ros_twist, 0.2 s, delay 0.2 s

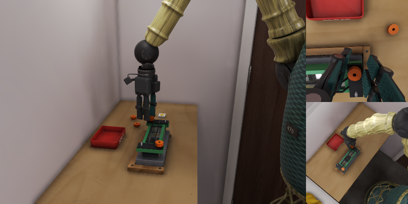R 605 -274 984, 1 0 -100, -52 -86 -1, 32. Camera 631 663 1364, -5 -94 -34, -100 5 1

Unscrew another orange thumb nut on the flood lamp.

twist: {linear: {x: -0.043, y: -0.011, z: 0.001}, angular: {x: 0.01, y: 0.00, z: -2.22}}
gripper: {position: 0.032}
